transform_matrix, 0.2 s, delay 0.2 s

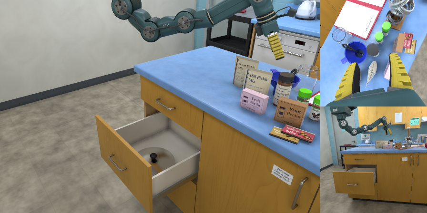R 311 -570 703, 29 -35 -89, -76 -65 0, 75. Base. Camera -624 -1064 1024, 52 69 -50, 80 -61 0
matrix: 0.576 -0.763 0.293 0.311 -0.679 -0.646 -0.347 -0.570 0.455 0.001 -0.891 0.703; gripper: 0.075
base: 0.000 0.000 0.000

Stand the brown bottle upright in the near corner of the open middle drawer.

matrix: 0.563 -0.776 0.286 0.323 -0.692 -0.631 -0.351 -0.581 0.453 0.000 -0.892 0.662
